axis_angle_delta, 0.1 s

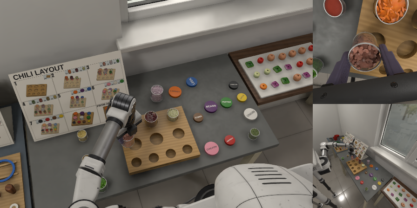R 639 143 112, 0 0 -100, 39 -92 0, 52. Base. Camera 109 241 1165, 50 -20 -84, -33 -94 3

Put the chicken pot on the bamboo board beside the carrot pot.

position: -0.5 -2.5 -1.0; rotation: -0.62 0.58 -0.52 0.6; gripper: 4.2
base: 0.0 0.0 0.0
